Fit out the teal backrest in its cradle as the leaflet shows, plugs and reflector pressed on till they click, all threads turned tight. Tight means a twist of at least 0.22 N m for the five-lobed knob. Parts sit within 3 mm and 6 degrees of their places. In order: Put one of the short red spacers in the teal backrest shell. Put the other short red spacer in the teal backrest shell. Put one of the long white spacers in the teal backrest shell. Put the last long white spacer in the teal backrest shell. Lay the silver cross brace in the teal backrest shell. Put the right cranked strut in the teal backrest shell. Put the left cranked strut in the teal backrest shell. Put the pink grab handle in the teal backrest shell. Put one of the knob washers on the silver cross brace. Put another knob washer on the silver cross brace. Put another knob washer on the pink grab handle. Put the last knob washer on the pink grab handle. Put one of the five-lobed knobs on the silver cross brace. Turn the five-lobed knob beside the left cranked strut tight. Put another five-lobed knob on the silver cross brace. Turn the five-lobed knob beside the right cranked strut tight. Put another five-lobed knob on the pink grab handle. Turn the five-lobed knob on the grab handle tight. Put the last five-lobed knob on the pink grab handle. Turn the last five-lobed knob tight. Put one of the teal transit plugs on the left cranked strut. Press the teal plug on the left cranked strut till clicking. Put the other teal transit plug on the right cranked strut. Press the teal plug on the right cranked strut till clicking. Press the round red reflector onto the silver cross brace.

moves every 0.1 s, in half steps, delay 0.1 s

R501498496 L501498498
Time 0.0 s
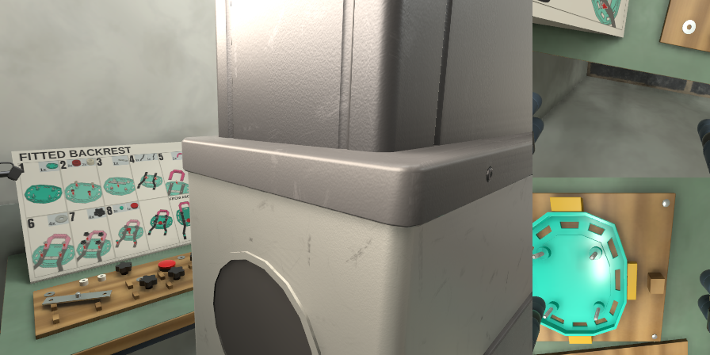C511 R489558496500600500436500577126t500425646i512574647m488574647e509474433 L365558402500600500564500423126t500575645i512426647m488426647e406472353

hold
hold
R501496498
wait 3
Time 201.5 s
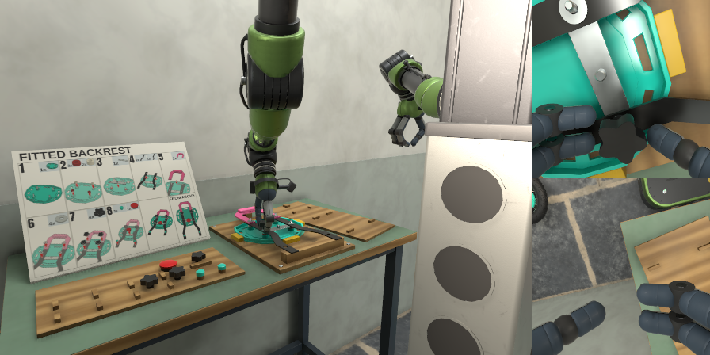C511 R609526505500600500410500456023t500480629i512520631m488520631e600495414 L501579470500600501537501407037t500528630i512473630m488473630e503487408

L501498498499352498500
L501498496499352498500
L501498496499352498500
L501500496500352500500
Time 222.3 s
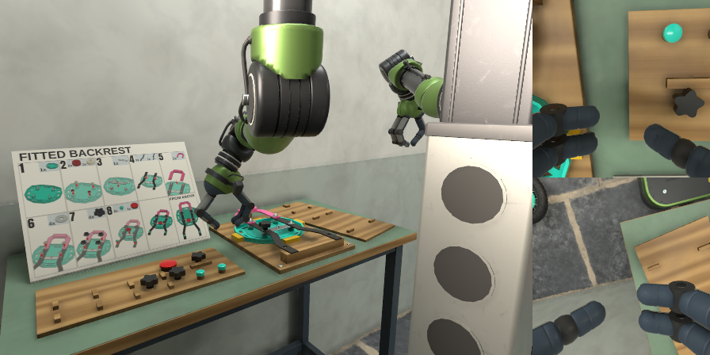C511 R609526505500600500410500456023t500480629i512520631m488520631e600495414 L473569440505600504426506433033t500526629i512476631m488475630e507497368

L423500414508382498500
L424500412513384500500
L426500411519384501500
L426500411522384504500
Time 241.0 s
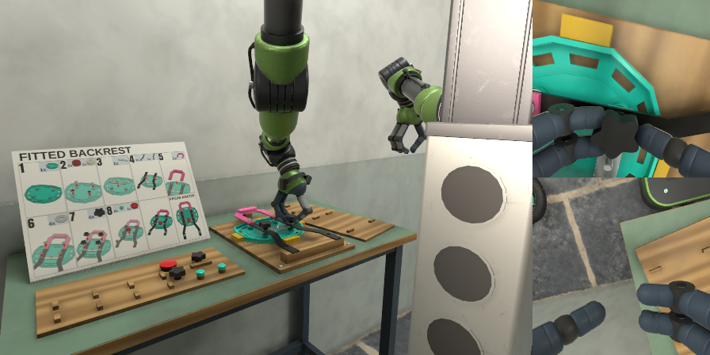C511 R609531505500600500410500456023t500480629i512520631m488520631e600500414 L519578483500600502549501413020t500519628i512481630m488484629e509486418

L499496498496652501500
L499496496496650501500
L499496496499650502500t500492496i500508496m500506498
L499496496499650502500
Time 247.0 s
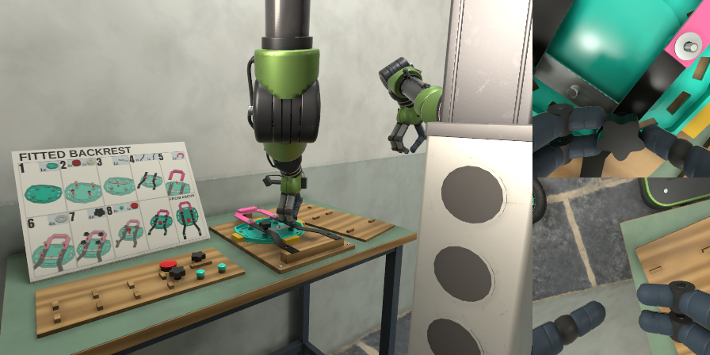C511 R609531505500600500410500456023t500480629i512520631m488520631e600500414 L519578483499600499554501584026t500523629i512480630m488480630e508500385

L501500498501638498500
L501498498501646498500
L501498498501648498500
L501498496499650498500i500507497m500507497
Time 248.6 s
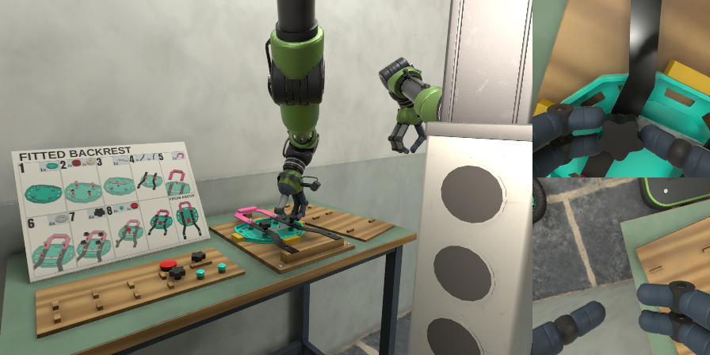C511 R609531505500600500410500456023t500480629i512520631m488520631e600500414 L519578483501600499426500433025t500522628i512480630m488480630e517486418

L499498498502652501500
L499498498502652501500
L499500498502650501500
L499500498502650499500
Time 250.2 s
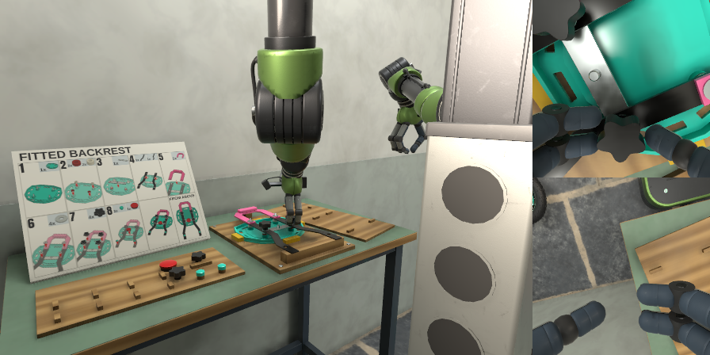C511 R609531505500600500410500456023t500480629i512520631m488520631e600500414 L519579483500600499484501599034t500527629i512476630m488476631e510500383

L502496499502388501500
L500496500502370501500i500498500
L500498500501358502500m500499500
L499496502502354501500t500500501
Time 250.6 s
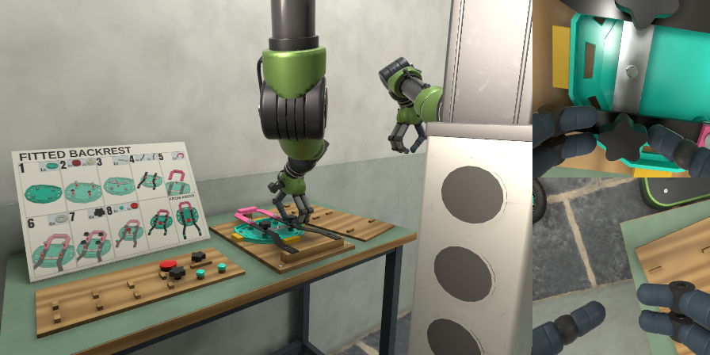C511 R609531505500600500410500456023t500480629i512520631m488520631e600500414 L519579482501600499424501565036t500527629i512474630m488474631e513498391

L498496501501352502500
L499496498501352502500
L499498496500352500500
L501498496500352500500
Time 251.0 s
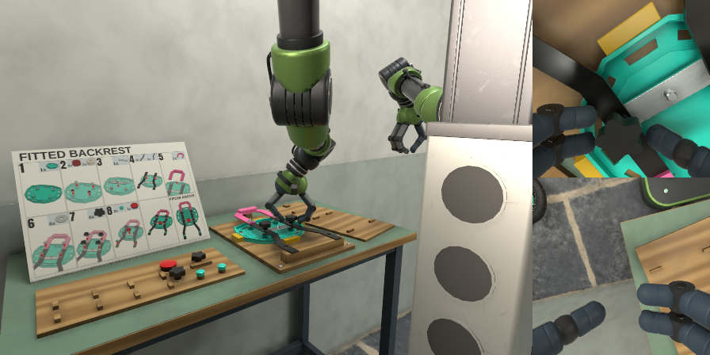C511 R609531505500600500410500456023t500480629i512520631m488520631e600500414 L519579483500600501403501475036t500527630i512474630m488474631e517492406

L499498496498352501500
L499496496498352501500
L499496496498352501500
L499496496499352498500
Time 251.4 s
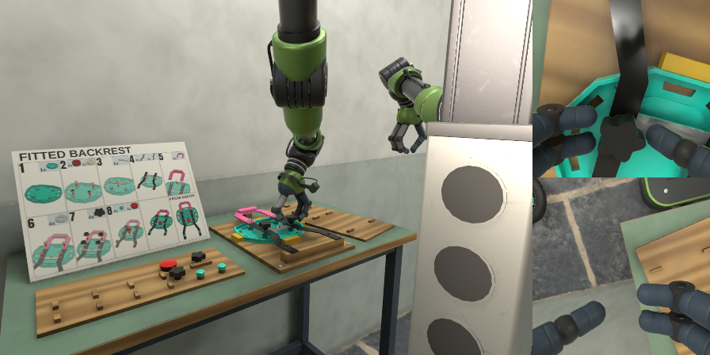C511 R609531505500600500410500456023t500480629i512520631m488520631e600500414 L519579483499600501456500410036t500527630i512474630m488474631e517484421

L501498496499352498500
L501498496499352498500
L501498496500352500500
L499498496500352500500
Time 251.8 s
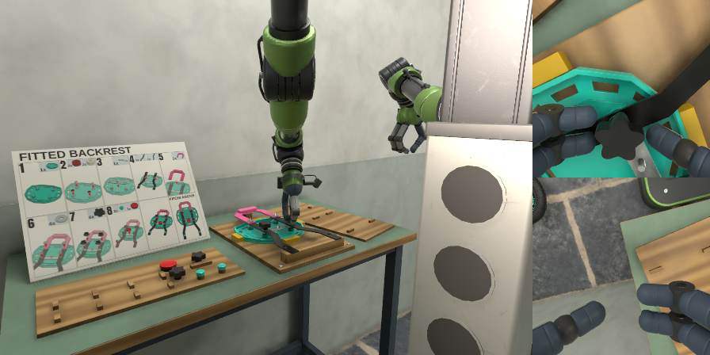C511 R609531505500600500410500456023t500480629i512520631m488520631e600500414 L520578483499600501529501404036t500527630i512474630m488474631e511483422

L499498496500352500500
L499498498499352498500
L501498498501352498500
L501500498502352499500
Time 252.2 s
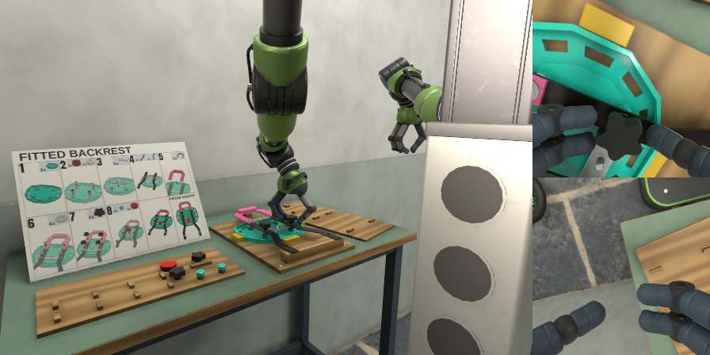C511 R609531505500600500410500456023t500480629i512520631m488520631e600500414 L519578483499600500591501459036t500527630i512474630m488474631e506491410

L501500496502352499500
L501498496502352499500
L501498496502352499500
L501498498502352501500t500497500i500502501m500503500
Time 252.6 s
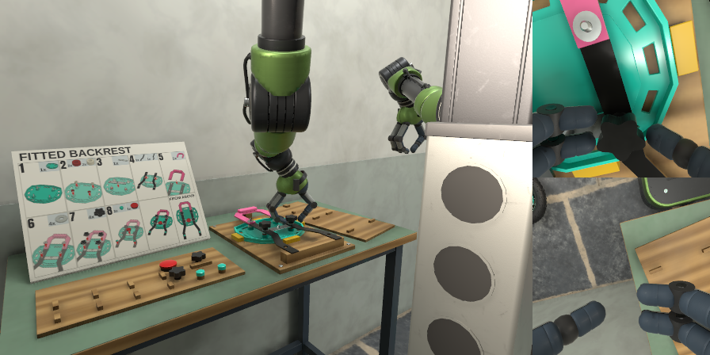C511 R609531505500600500410500456023t500480629i512520631m488520631e600500414 L519578483499600499590501543036t500527630i512474630m488474631e507498393

L500498500502362501500t500495500i500505501m500505500
L501498502504376501500t500495500i500505500m500505500
L501498502504394501500t500495500i500505500m500505500
L501498502504428501500t500500499i500502500m500505500
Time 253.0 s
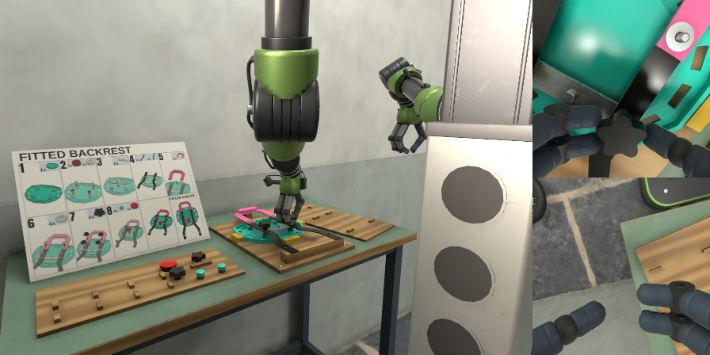C511 R609531505500600500410500456023t500480629i512520631m488520631e600500414 L519578483500600499537501593027t500523630i512478631m488479631e509500384

Li500500499m500505500
Lt500497498i500502498m500501499
Lt500492497i500505498m500503498
Lt500488495i500508497m500506497
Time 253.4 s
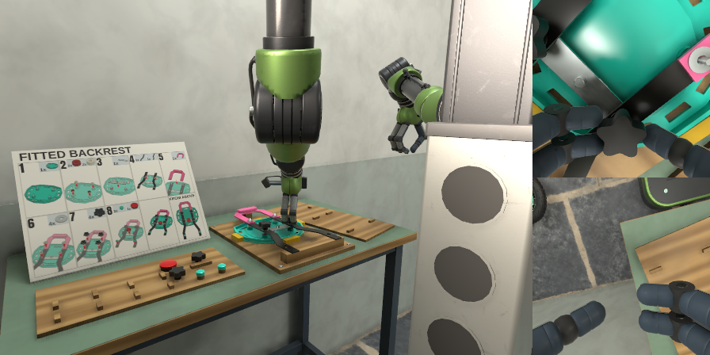C511 R609531505500600500410500456023t500480629i512520631m488520631e600500414 L519578483500600500521500598026t500523629i512478630m488481631e509500383

Lt500491497i500507498m500505498
L501498496500518500500t500493497
L501498496500550500500m500505498
L499498496499582498500i500508497m500505497
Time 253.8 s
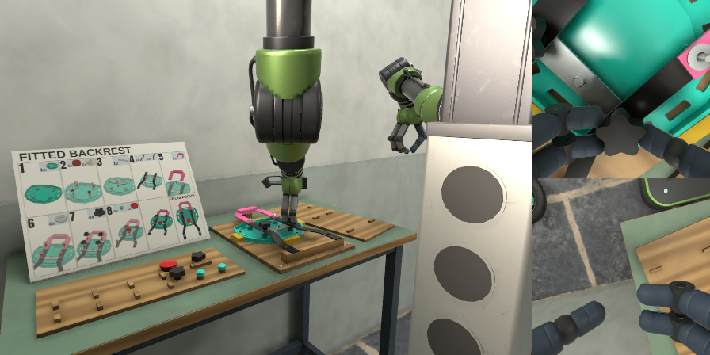C511 R609531505500600500410500456023t500480629i512520631m488520631e600500414 L520578483499600500530500595022t500520629i512479631m488483630e509500383

L499498498499608498500t500493497
L499498498499626498500i500508497
L501498498499638498500t500492496m500505498
L502498499499646498500
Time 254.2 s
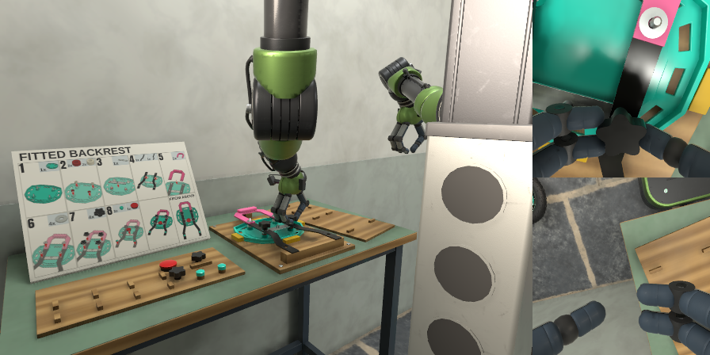C511 R609531505500600500410500456023t500480629i512520631m488520631e600500414 L519578483499600499583502556021t500519628i512479630m488483630e507499390

L504498499499648496500t500491496i500510496m500506497
L501498498499650496500
L501496498499650496500
L501496496498650499500
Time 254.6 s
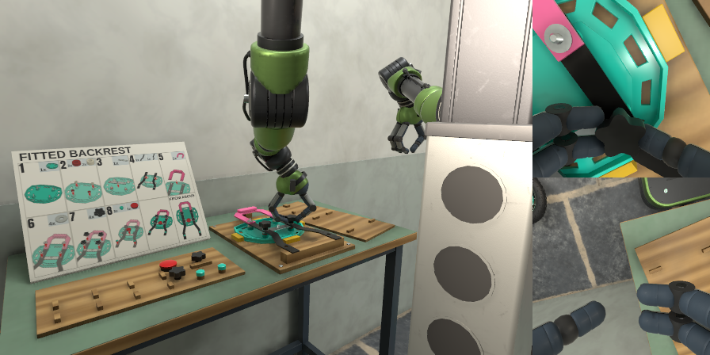C511 R609531505500600500410500456023t500480629i512520631m488520631e600500414 L519579483499600501597501474020t500519628i512479630m488483630e506493406

L503496495498650499500
L503496495496652501500
L503496495496652501500
L503496495496652501500
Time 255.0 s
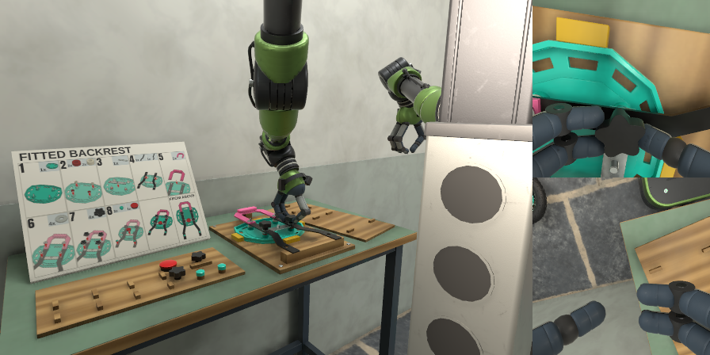C511 R609531505500600500410500456023t500480629i512520631m488520631e600500414 L519579483500600501532501405019t500518628i512480630m488483630e509485420

L503496495496650501500
L499496496499650502500m500508497
L499496496499650502500
L499496496501650502500t500492497i500506498
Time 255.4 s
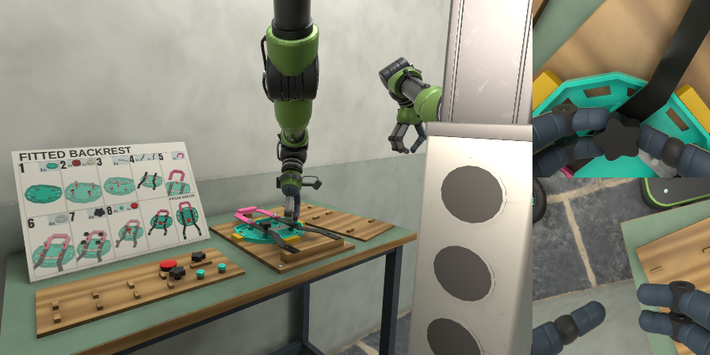C511 R609531505500600500410500456023t500480629i512520631m488520631e600500414 L519579483501600500449501414017t500518628i512483629m488484629e516483422

L499496496501650502500
L499498498501650502500
L499498498501652502500
L499498498501652504500
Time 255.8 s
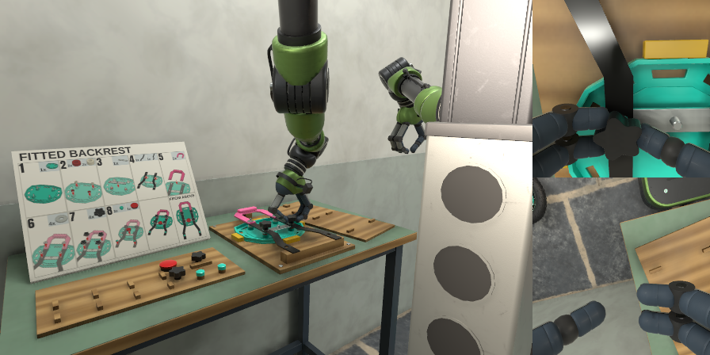C511 R609531505500600500410500456023t500480629i512520631m488520631e600500414 L519579483502600499404501473017t500518629i512483630m488484630e518491410

L499498498502652501500
L501498498502650501500
L501498498502648501500
L501498496502646501500
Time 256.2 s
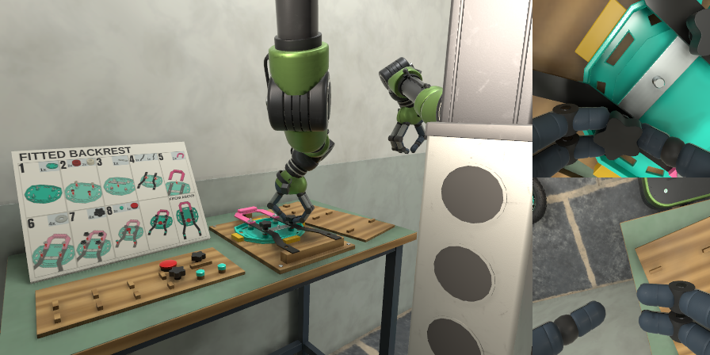C511 R609531505500600500410500456023t500480629i512520631m488520631e600500414 L519579483501600498417502556017t500518629i512484630m488484630e514497394

L501498496504640499500
L501498496504628499500
L501498498504614499500t500492496m500506497
L501498498504582499500t500496499i500502499m500503499
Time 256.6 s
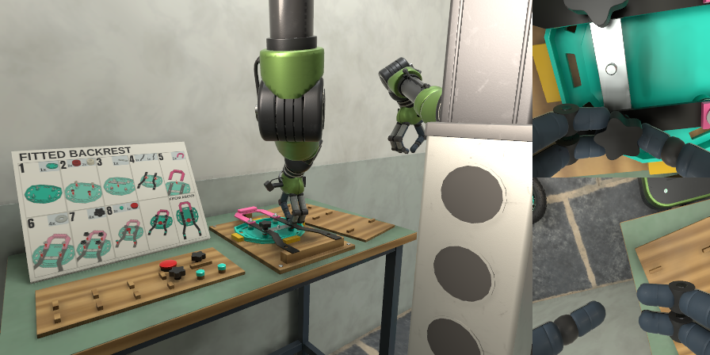C511 R609531505500600500410500456023t500480629i512520631m488520631e600500414 L519579483500600498479502598017t500518629i512484630m488484630e511500384

Lt500501500i500499500m500499500
L501498496504514499500t500502500i500498500m500498500
L499500496502496499500t500503500i500497500m500497500
L499500496500468500500t500504500i500496500m500496500
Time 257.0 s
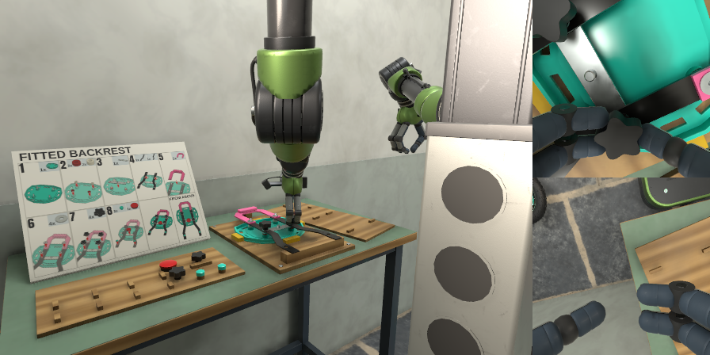C511 R609531505500600500410500456023t500480629i512520631m488520631e600500414 L519578483500600500497500600021t500521629i512482630m488482630e510500383

L499500496500436500500t500508500i500492500m500491500
L499498498500406500500t500508500
L499498498502382501500t500507499
L498496501502368501500t500502500
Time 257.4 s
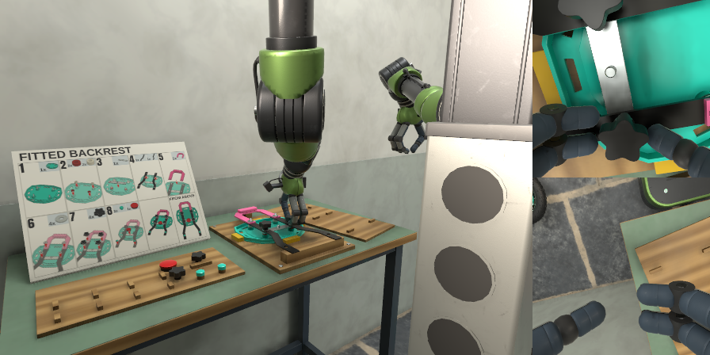C511 R609531505500600500410500456023t500480629i512520631m488520631e600500414 L519579483500600499454501589038t500529629i512474630m488474630e512499386

L500498500502360501500t500499500
L500496500501358502500
L500498500501358502500t500498500
L499498498501358502500
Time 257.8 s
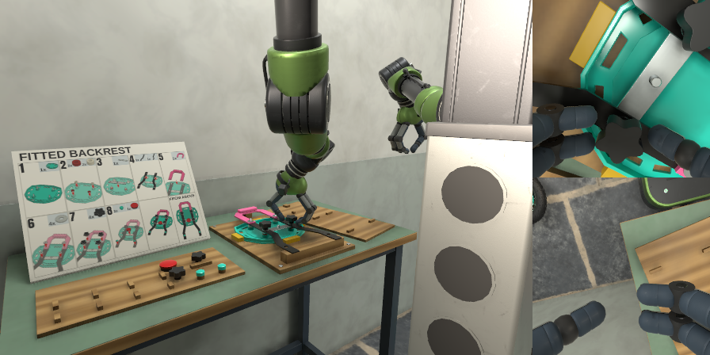C511 R609531505500600500410500456023t500480629i512520631m488520631e600500414 L519579483501600500404501527037t500528629i512474630m488473630e516496398

L499498498501358502500
L499496496498356501500
L499496496498358501500
L499496496498358501500
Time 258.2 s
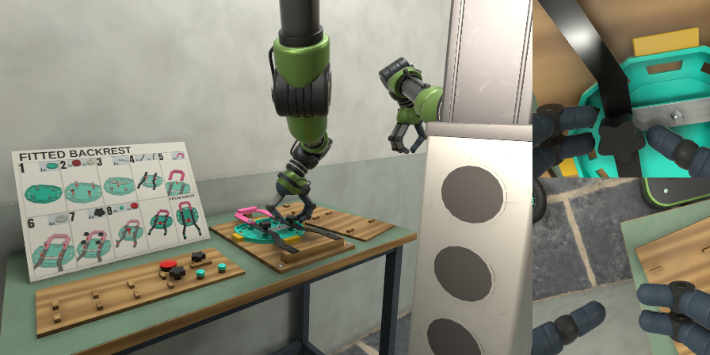C511 R609531505500600500410500456023t500480629i512520631m488520631e600500414 L519579483500600501415500447037t500528629i512474630m488473630e518488414

L499498496500358500500
L499498496500358500500
L499498496499358498500
L499496496499358498500
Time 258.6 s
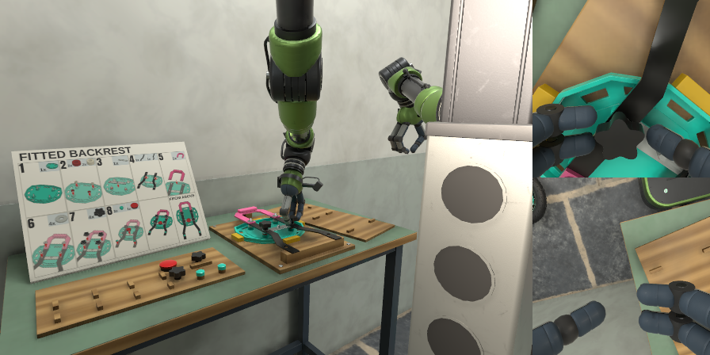C511 R609531505500600500410500456023t500480629i512520631m488520631e600500414 L519579483500600501481500402037t500528629i512474630m488473630e514482424

L499496496500358500500
L501498496500358500500
L501498496500358500500
L501500498499358498500t500495500i500505500m500504500
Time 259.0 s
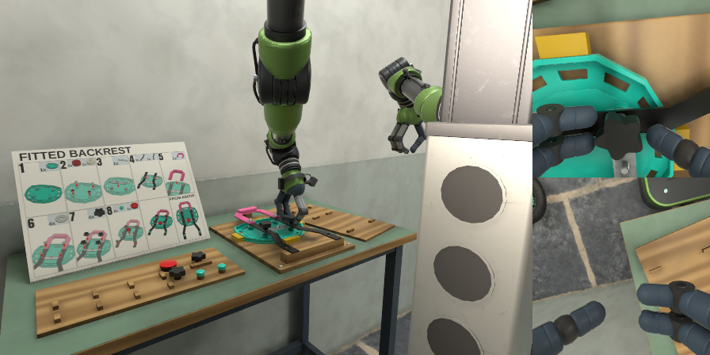C511 R609531505500600500410500456023t500480629i512520631m488520631e600500414 L519579483499600500559501420037t500528629i512474630m488473630e509486418

L501498498501358498500
L501498498501368498500t500495500m500504500
L503498495501408498500t500501500i500505500m500504500
Lt500501500i500499500m500504500
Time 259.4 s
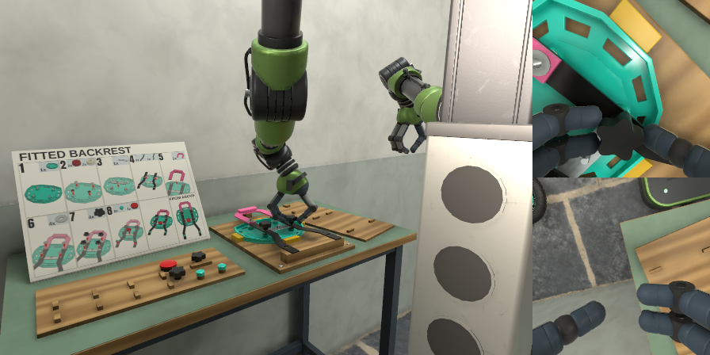C511 R609531505500600500410500456023t500480629i512520631m488520631e600500414 L520578483500600500598500482029t500524630i512478631m488478630e506493405

L501500496500484500500t500499500i500501500m500500501
L501500496t500494498i500504498m500502499
Lt500490495i500507497m500505497
Li500507497m500506497
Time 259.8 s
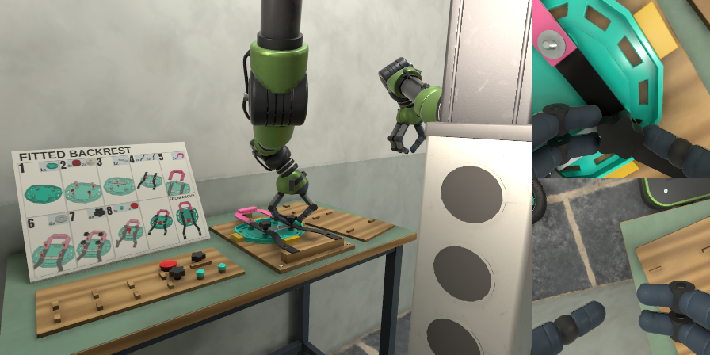C511 R609531505500600500410500456023t500480629i512520631m488520631e600500414 L520579483500600499599500489027t500522629i512477631m488478630e506494403

L499498496500530500500t500488494i500511496m500509496
L499498496502576499500t500487493i500512495m500510496
L499498496502616499500
L499498496500638500500t500487493i500512495
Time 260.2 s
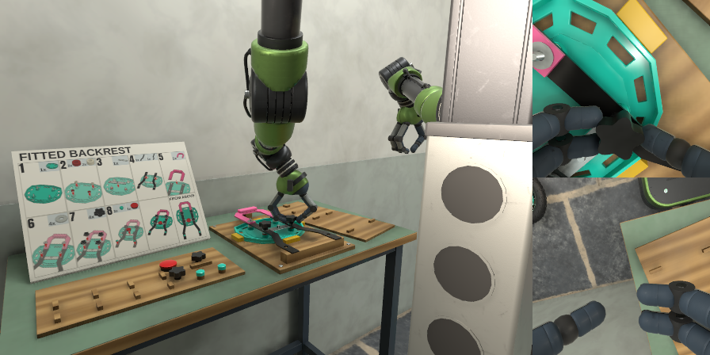C511 R609531505500600500410500456023t500480629i512520631m488520631e600500414 L520579483500600501590501457025t500521628i512478630m488480630e506491409

L499496496498642501500
L499496496498644501500t500485492i500514494m500511495
L499496496498644501500t500483490i500515493m500513494
L499496496498646501500t500482489i500517492m500514493
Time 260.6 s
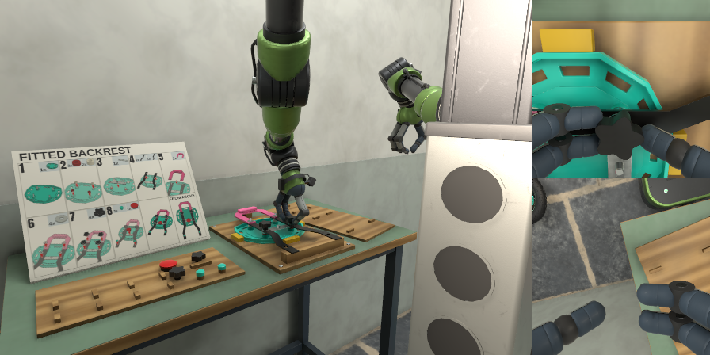C511 R609531505500600500410500456023t500480629i512520631m488520631e600500414 L519579482500600501530501404025t500521628i512478630m488480630e510484421

L499496498498646501500
L499496498498644501500
L499496498498644501500
L499496498501644502500
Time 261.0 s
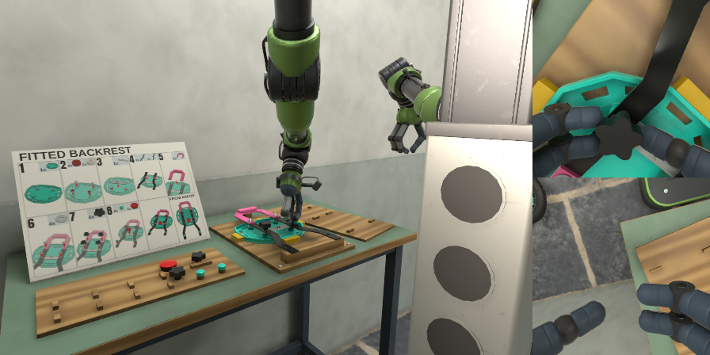C511 R609531505500600500410500456023t500480629i512520631m488520631e600500414 L519579483501600500449500414025t500521628i512478630m488480629e516484421

L499498498501646502500
L499498498501646502500
L501498498501646502500
L501498498502646501500
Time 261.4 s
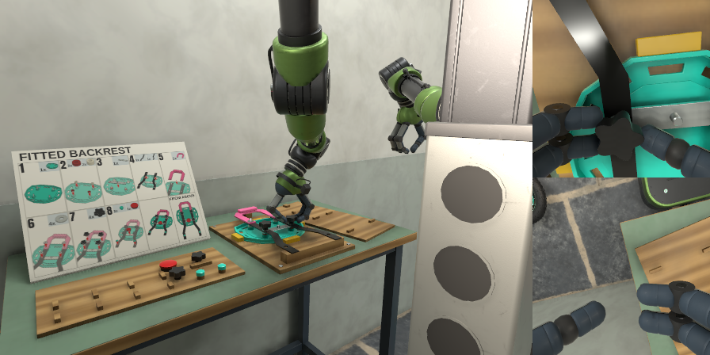C511 R609531505500600500410500456023t500480629i512520631m488520631e600500414 L519579483501600499402501480024t500521628i512478630m488480629e518491408

L501498498502646501500
L501498498502646501500
L501498496502632501500
L501496496504610501500
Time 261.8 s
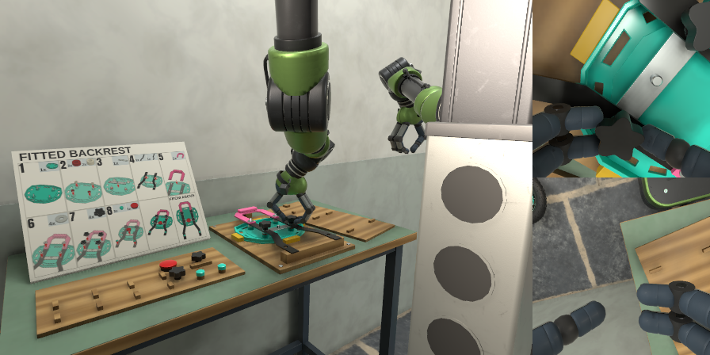C511 R609531505500600500410500456023t500480629i512520631m488520631e600500414 L519579483500600498424501565024t500521628i512478630m488480629e514497393

L501496498504574499500
L501496498504540499500
hold
hold
